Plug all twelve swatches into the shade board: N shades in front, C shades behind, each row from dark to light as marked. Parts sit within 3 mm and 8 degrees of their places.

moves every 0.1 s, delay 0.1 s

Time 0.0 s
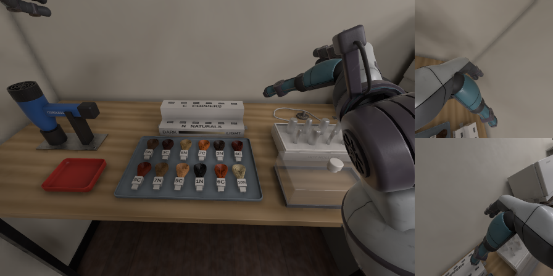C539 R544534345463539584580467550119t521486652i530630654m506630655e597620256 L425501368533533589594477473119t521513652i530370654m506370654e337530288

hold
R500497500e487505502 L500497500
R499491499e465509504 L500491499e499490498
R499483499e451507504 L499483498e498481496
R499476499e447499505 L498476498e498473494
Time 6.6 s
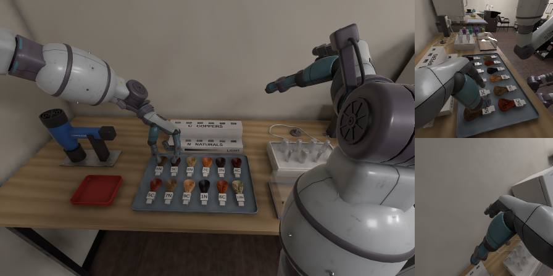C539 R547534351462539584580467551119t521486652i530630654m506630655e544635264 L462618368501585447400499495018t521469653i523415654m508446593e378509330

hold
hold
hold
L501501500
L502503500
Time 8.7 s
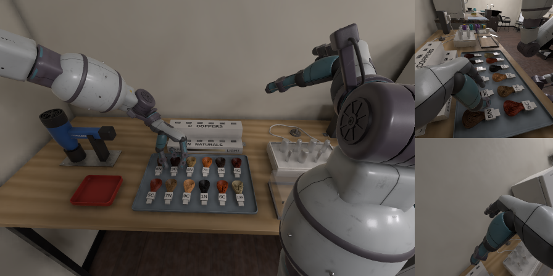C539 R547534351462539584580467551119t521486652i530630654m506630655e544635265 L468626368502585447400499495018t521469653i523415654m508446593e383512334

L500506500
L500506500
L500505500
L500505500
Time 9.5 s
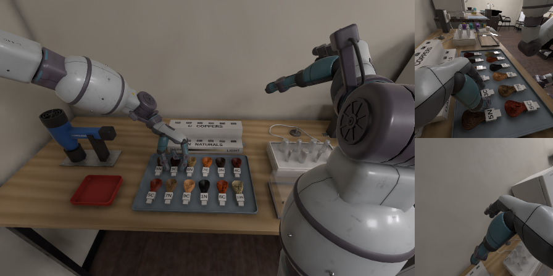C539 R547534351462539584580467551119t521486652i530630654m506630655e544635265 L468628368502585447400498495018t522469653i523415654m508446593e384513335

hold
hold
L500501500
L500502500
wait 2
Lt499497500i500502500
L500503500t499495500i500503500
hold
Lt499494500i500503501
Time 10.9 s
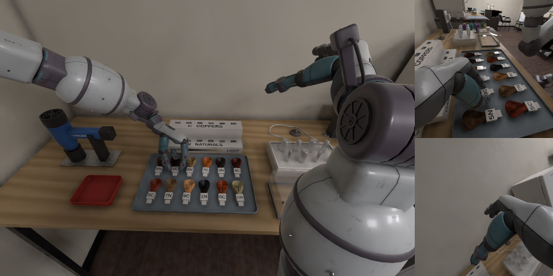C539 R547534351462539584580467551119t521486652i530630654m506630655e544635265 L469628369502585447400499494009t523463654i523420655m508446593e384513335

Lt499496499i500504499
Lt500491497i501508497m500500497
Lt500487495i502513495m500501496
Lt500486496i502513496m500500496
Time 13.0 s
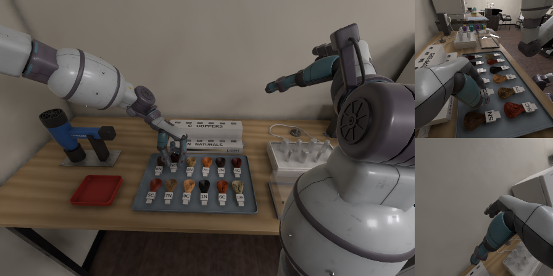C539 R547534351462539584580467551119t521486652i530630654m506630655e544635264 L468622369501587451400498494008t521461653i524422655m508444579e382509333

L499454512525501500500e474470469
L500453517527501501500t501491498i501508498e479468469
L500455521529501501500t502490497i502509497e483467469
L499460525532501501500t502489497i502511497
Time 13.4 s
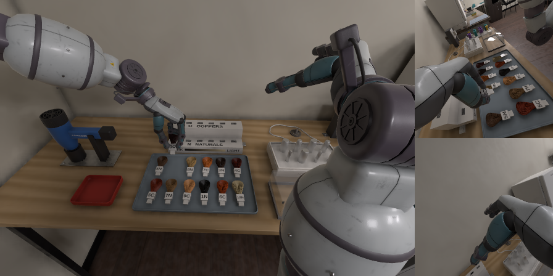C539 R547534351462538584580467551119t521486652i530630654m506630655e544635265 L468604376500599486400499495008t522461654i523422655m509444579e372498321

L499468528535501501500t502488497i502512497m500500499
L499482530537501501500t502487496i501513496
L499494531537502501500t502486496
L499501532536502500500i502513496
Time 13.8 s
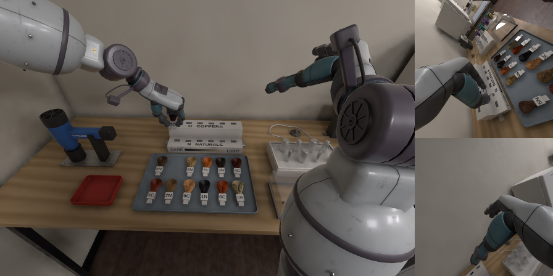C539 R547534351462538584580467551119t521486652i530630654m506630655e544635265 L467592391499593536400500496007t522461653i523422655m509444579e369484310

L500503533535502500500e546462508
L499504530532501501500e545474515
L498505528529501501500e529495518
L497507524520500501500e508513517
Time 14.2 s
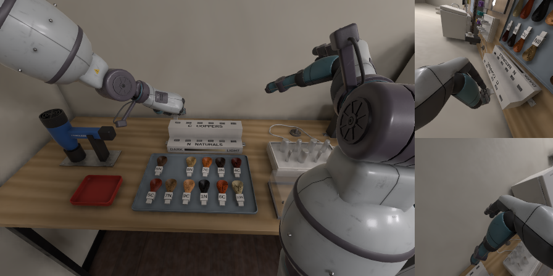C539 R547534351463539584580467550119t521486652i530630654m506630655e544635265 L467591405499566575400501499007t522461653i524422655m509444578e383471311

L496510520511500501500e494521513
L497509515t502488497i501511497e493519510
L498509510t502489497i501510497
L500506505t502493498i501506499
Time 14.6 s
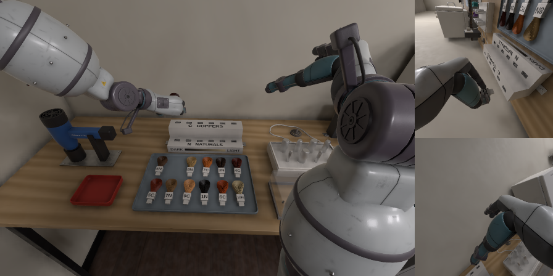C539 R547534351463539584580467551119t521486652i530630654m506630655e544635265 L466594413499555584400500499007t522461653i523422655m509444578e384477317

L501504501m500500501
L500503500
Lm500500502
hold
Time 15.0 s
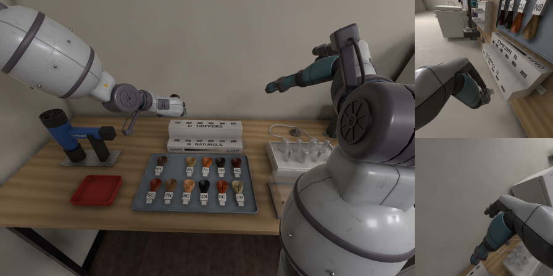C539 R547534351462539584580467551119t521486652i530630654m506630655e544635265 L466595414499555584400500499008t523461653i524421655m509444579e383479318

hold
hold
L500506500501500500500
L500513500502500500500
L500515500502500500500
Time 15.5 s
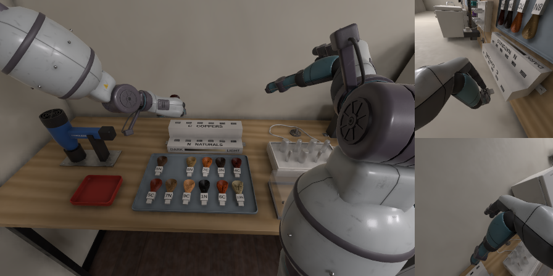C539 R547534351462539584580467551119t521486652i530630654m506630655e544635265 L466596414499554584400500499008t523461653i524421655m509444580e383480319

L501512500502500500500e506505508
L501508500
L501505500
hold
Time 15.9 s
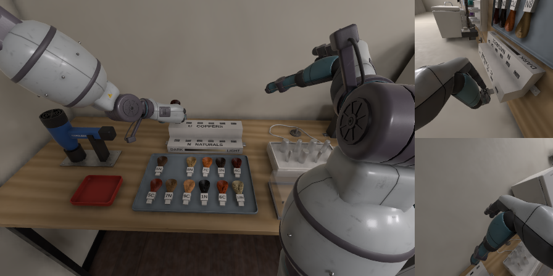C539 R547534351462539584580467551119t521486652i530630654m506630655e544635264 L466601414499552585400500499008t523461653i524421655m509444580e385483322

hold
hold
hold
hold
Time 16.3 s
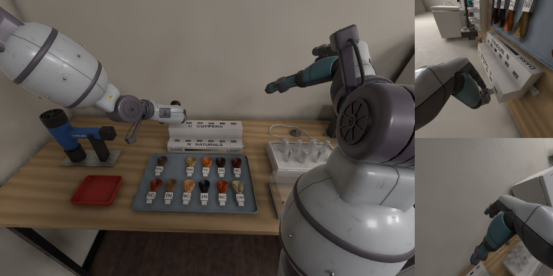C539 R547534351462539584580467551119t521486652i530630654m506630655e544635264 L466602414499552585400500499008t523461653i524421655m509444580e385483322

L500501499t501494499
L500502499500501501500m500501501
L500503499t500495499i500507498
L500503500i500506498m500500502
L500503500t501494499
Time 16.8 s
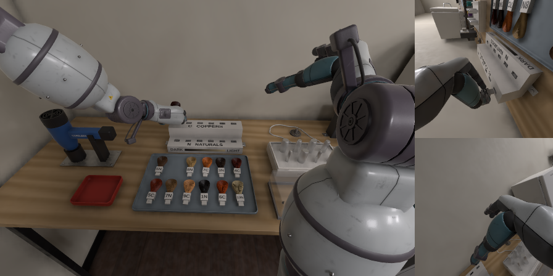C539 R547534351462539584580467551119t521486652i530630654m506630655e544635264 L466603414499552585400499500008t523461654i523422655m509445581e385484323

L500502500
L500502500i501505499m500500501
L500502500
L500502500
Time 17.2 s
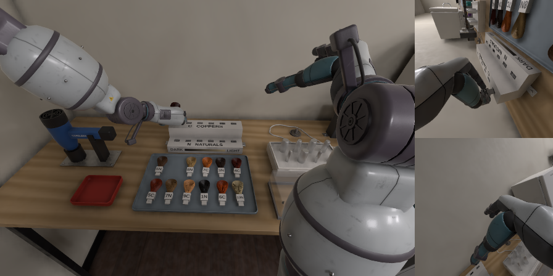C539 R547534351462539584580467551119t521486652i530630654m506630655e544635264 L466604414499552585400499500008t523461654i523421655m509445583e385484323

L500502500
hold
L500501500
L500501500
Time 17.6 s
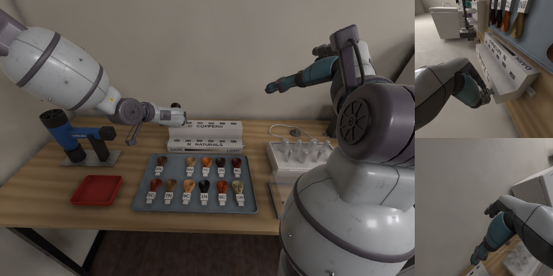C539 R547534351462539584580467551119t521486652i530630654m506630655e544635264 L466604414499552585400499500008t523461654i524421655m509445583e385485323

hold
L500501500
hold
hold
L500502501
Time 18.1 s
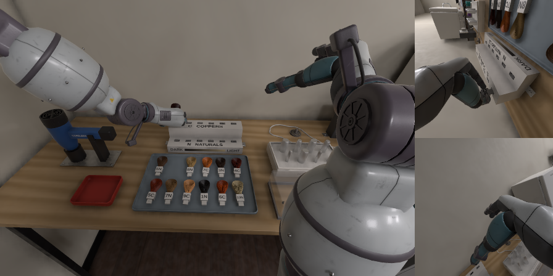C539 R547534351462539584580467551119t521486652i530630654m506630655e544635264 L466605414499552585400499500008t523461654i524421655m509445583e385485324

L500504501500499500500
L500505501499499501500
L501506500499499501500
L500506501499498501500t501493498i500507498
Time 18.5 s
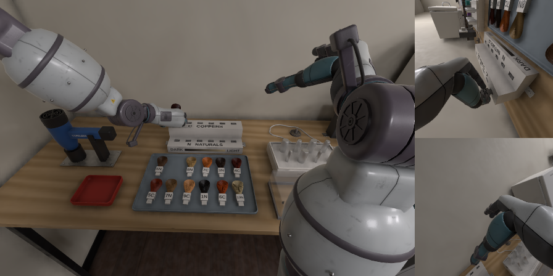C539 R547534351462539584580467551119t521486652i530630654m506630655e544635264 L466606414498552585400498499008t523461654i524421655m509445583e386485324

L500507501t502492498i501508498m500500499
L500506501i501509498m500500497e509499504
L500506501499499500500t502491498i501510498e509498504
L500505501t502490497m500499497e506499503
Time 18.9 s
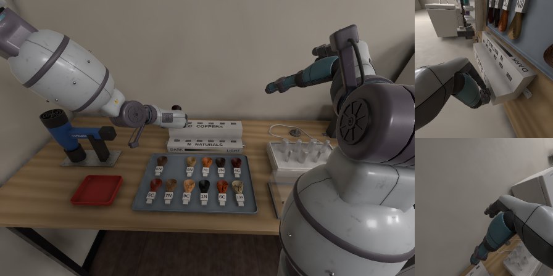C539 R547534351462539584580467550119t521486652i530630654m506630655e544635265 L466607414496553585400498497007t522461654i523422655m509445582e389484326

Le502500502
hold
Lt503489497
hold
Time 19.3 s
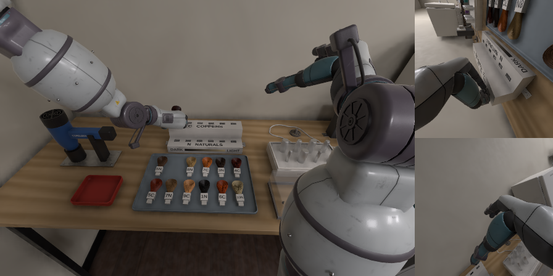C539 R547534351462539584580467550119t521486652i530630654m506630655e544635265 L467608414496553585400498497008t522461653i523422655m509444579e391484327

L499502501t502495499i501505499
L499501501t500501500i500501500
L500501501i500499500
Lt500501500
L500500501i500499500
Lt500501500i500499500
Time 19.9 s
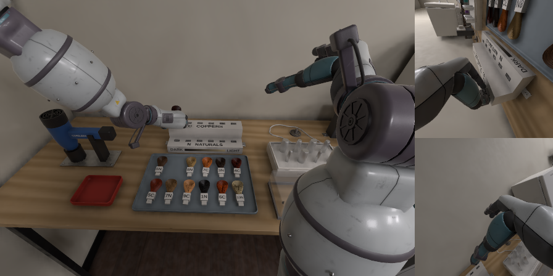C539 R547534351462539584580467551119t521486652i530630654m506630655e544635264 L466608414496553584400498496011t522463653i523420656m509444579e391484326

L500497498t500505500i499495500m500500501e498500498
L500494494t500508500i499493499m500499504e493497494
L500490490499500501500t500505500i499495499m500502508e488496490
L501488486497500501500i500499500m500504507e489493488
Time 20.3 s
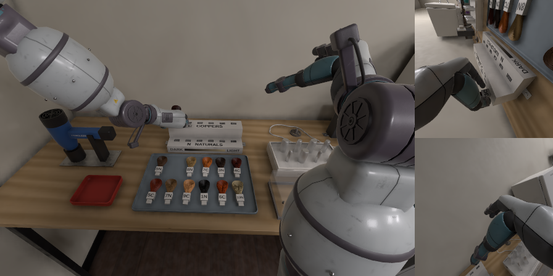C539 R547534351462539584580467551119t521486652i530630654m506630655e544635264 L466606412496554584400497496019t521469653i522415655m509444582e389483325

L507490483492500500500i500501500m500501507
L515494483484500500500m500500506
L525498481477500501500m500498504
L535500479471501501500m500500503
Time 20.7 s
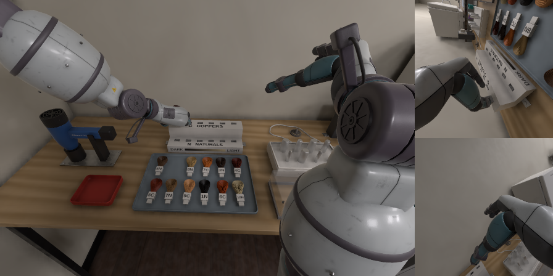C539 R547534351462539584580467550119t521486652i530630654m506630655e544635265 L471603405496566575400497497019t521469653i522415655m509446591e388478321

L542501476468501501500
L545501475468501501500m500500501
L545502475468501501500e524510519
L542504477467501500500e519521523
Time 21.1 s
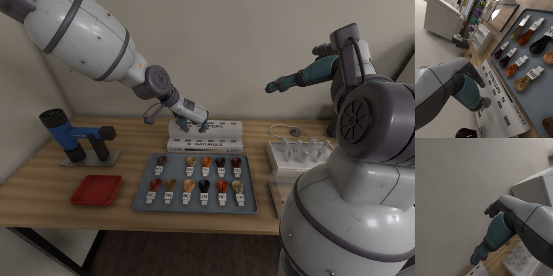C539 R547534351463539584580467550119t521486652i530630654m506630655e544635265 L489605393495592539400495501019t521469653i522415655m509446593e399474324

L539507478467500500500e520528527
L541508476468500500500e518538530
L542511476468501500500e514551532
L539514477468501500500e517557532
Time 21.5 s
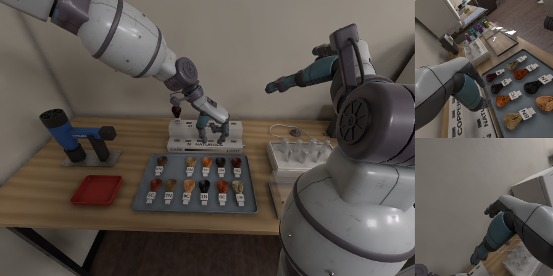C539 R547534351463539584580467550119t521486652i530630654m506630655e544635265 L506608381495600494400495504019t521469653i522415655m509446593e408484335

L534515481469500500500e521554528
L528515485473500500500e519554524
L521517489479500500500e512551518
L513518493488500499500e507540512
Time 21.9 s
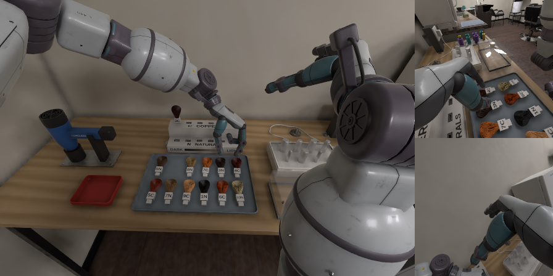C539 R547534351463539584580467550119t521486652i530630654m506630655e544635264 L520613372494589454400497507019t521469653i522415655m509446593e417506346

L507515496494500499500e504524506
L504510497
L503505499
hold
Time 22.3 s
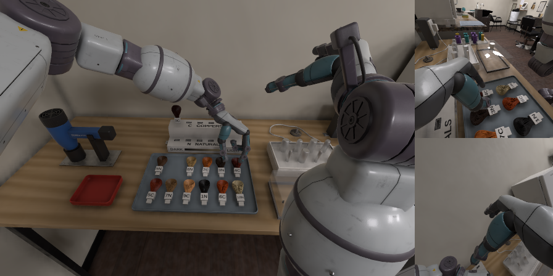C539 R547534351462539584580467551119t521486652i530630654m506630655e544634265 L523618370494585447400498507019t521469653i522415655m509446593e420517350

hold
L500500500
hold
L502502498
L506505496
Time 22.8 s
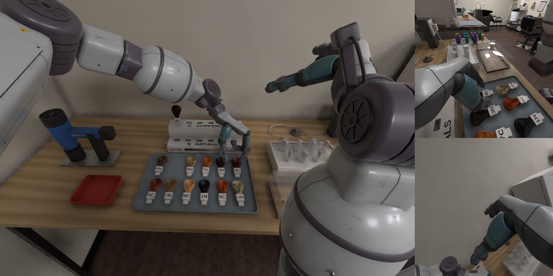C539 R547534351462539584580467551119t521486652i530630654m506630655e544634265 L523618370495585447400498507019t521469653i522415655m509446593e420517350

L509507494
L509508494
L506509496
L502509499
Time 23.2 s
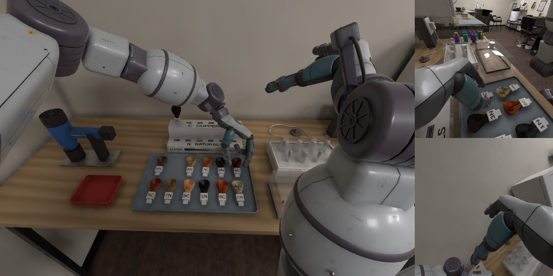C539 R547534351462539584580467551119t521486652i530630654m506630655e544634265 L526621367494585447400498507019t521469653i522415655m509446593e422518351

L500508500
L500508500
L500506500
L500504500
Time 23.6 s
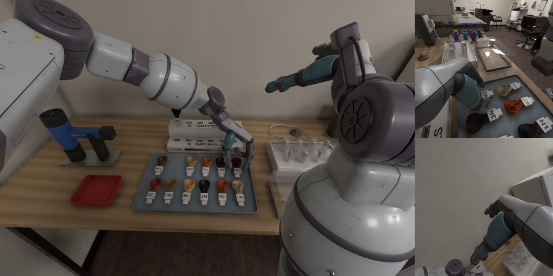C539 R547534351462539584580467551119t521486652i530630654m506630655e544634265 L527625367495585447400498507019t521469653i522415655m509446593e424520351

L500502500
hold
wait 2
L500501500
L500502500
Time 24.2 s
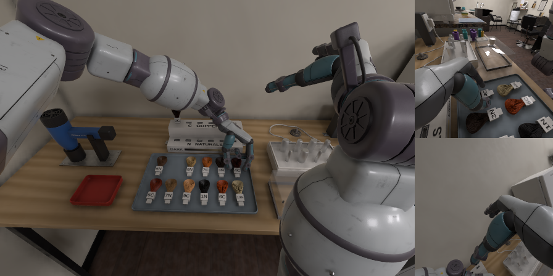C539 R547534351462539584580467551119t521486652i530630654m506630655e544634265 L526625367495585447400498507019t521469653i522415655m509446593e424521351

hold
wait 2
L500502500
L500503500
hold
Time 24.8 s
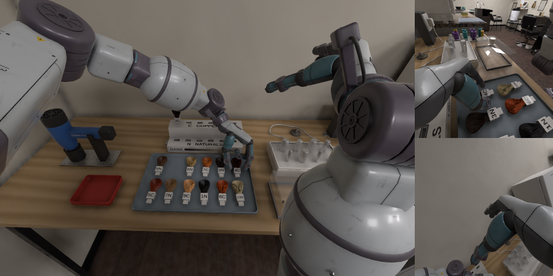C539 R547534351462539584580467551119t521486652i530630654m506630655e544635265 L526626367495585447400498507019t521469653i522415655m509446593e424521352

hold
hold
L500501499
L500502500
L500502500
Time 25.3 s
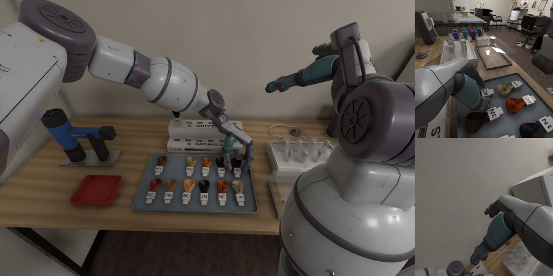C539 R547534351462539584580467551119t521486652i530630654m506630655e544635265 L526627367495585447400498507019t521469653i522415655m509446593e424522352

hold
hold
L500501500t500498500i500502500
L500502500t500494500i501505500
L500502500
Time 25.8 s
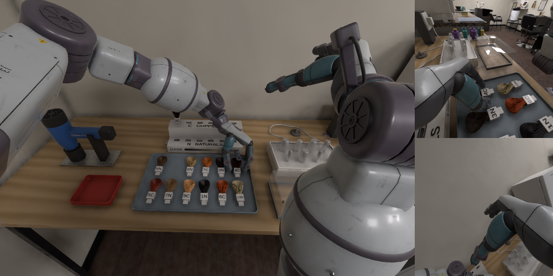C539 R547534351462539584580467551119t521486652i530630654m506630655e544635265 L526628367495585447400498507017t522468653i523416655m509446593e424522352

Lt500495500i501505500
Lt499495500i500505500
Lt499495500i500505500
Lt500499499i500501499
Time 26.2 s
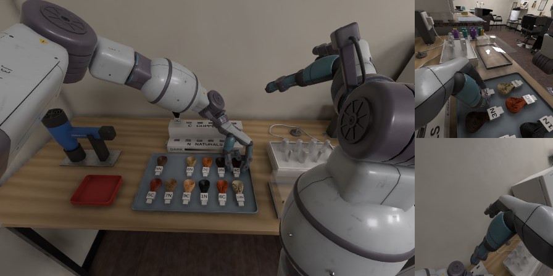C539 R547534351462539584580467551119t521486652i530630654m506630655e544635265 L526628367494585447400498507009t522463654i523421655m509446593e424522352

Lt500494498i501505498m500500499
Lt500490497i501510497m500501496
Lt500493498i501506499
Lt500494498i501504499m500500496
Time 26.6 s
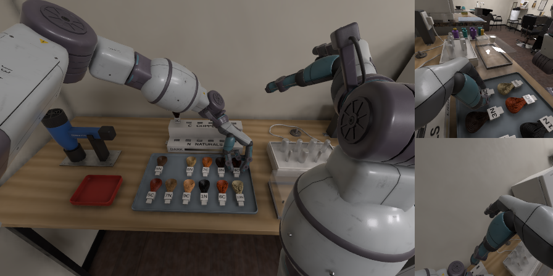C539 R547534351462539584580467551119t521486652i530630654m506630655e544635265 L526628367494585447400498507008t522462653i524423654m509446590e424522352

Lm500500496
Lt500495499m500500496
Li500505499m500500496
hold
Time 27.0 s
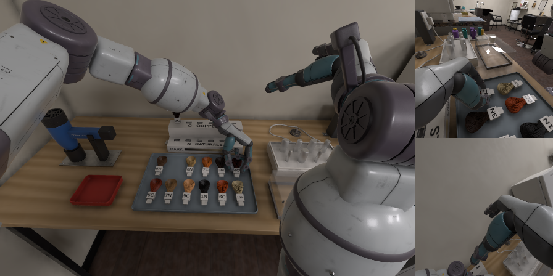C539 R547534351462539584580467551119t521486652i530630654m506630655e544635265 L526628367494585447400498507008t522462653i524422655m509446585e424522352

Lm500499497
hold
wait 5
L500496500
L500491500
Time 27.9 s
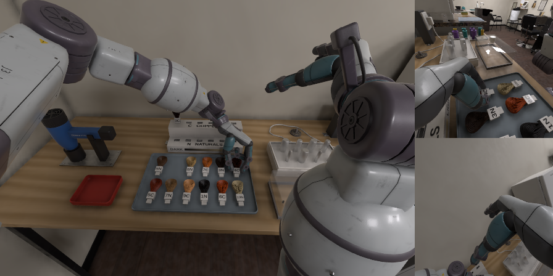C539 R547534351462539584580467551119t521486652i530630654m506630655e544635265 L526628367494585447400498507008t522462653i523422655m509445582e424522352

L500485500501499500500
L499480500504500500500e491486496
L494472503511500500500
L486466507518500499500
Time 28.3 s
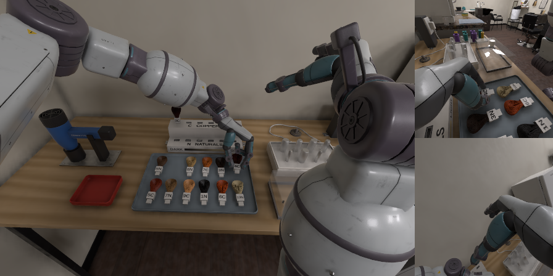C539 R547534351462539584580467551119t521486652i530630654m506630655e544634265 L526621367494587451400497507008t521462653i523422655m509445582e422518351

L476459512525500499500t501494499i501506499m500500499e462454478
L469457516529499499500t501492498i501508498m500499498
L464458521531499498500t501491498i501509498m500499498
L461462524531500499500t501489497i501510497
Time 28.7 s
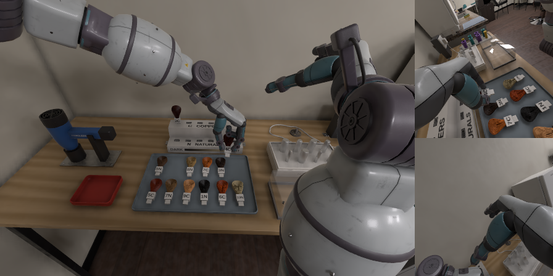C539 R547534351462538584580467551119t521486652i530630654m506630655e544635265 L516605375496599486400497504008t522462653i523422655m509444580e408500342

L461473525532500499500t501488497i502512497m500500499
L463485525533499499500m500500499
L464495525532499500500
L465499525530500500500
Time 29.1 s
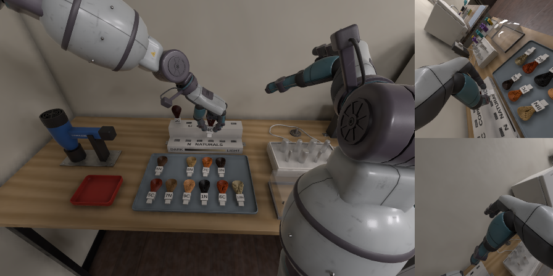C539 R547534351462538584580467551119t521486652i530630654m506630655e544635264 L500595387498595532400498502008t521462653i524423655m509444579e396480327

L467501525529500500500e545451481
L469501526528499500500e536470490
L469502527527498500500e519490499
L472504525525499500500e502507507
